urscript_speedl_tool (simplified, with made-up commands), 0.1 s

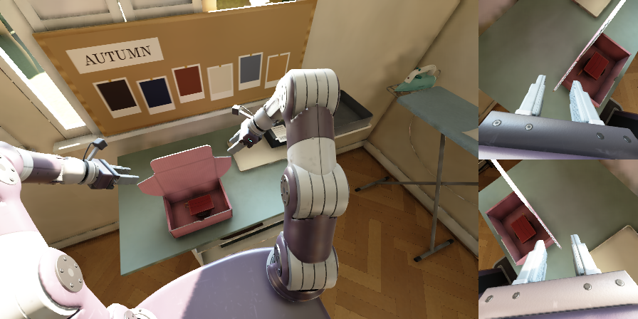R -23 578 531, -60 79 6, 11 1 99, 40. L -371 579 394, 39 80 46, 76 0 -65, 40. Base. Head -22 51. Camera 1643, 0 78 63, 100 0 0

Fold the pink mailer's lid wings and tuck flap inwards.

right: speedl(in_tool([-0.010, -0.018, 0.083, 0.21, 0.05, -0.21]), a=5)
right: rq_move(146)
left: speedl(in_tool([-0.009, 0.015, 0.081, -0.16, 0.04, 0.29]), a=5)
left: rq_move(145)
set_base([0.000, 0.000, 0.00])
set_head([0.00, 0.00])
